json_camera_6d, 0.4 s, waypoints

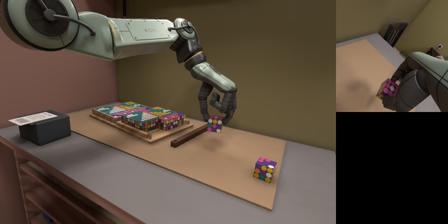R 144 17 604, -3 96 29, 93 14 -34, 20, tips 20 30 148, 20 83 150, 8 54 76, -13 52 68. Base. Camera 296, 4 -96 -28
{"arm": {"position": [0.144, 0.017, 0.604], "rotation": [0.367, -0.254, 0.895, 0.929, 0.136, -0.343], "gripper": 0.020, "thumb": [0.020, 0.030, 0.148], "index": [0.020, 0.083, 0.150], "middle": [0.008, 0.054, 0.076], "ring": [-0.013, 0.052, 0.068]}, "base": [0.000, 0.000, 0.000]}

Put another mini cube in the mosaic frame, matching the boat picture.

{"arm": {"position": [0.008, -0.009, 0.682], "rotation": [0.602, -0.204, 0.772, 0.797, 0.206, -0.568], "gripper": 0.005, "thumb": [0.021, 0.042, 0.146], "index": [0.022, 0.071, 0.147], "middle": [0.008, 0.054, 0.076], "ring": [-0.013, 0.052, 0.068]}, "base": [0.000, 0.000, 0.000]}
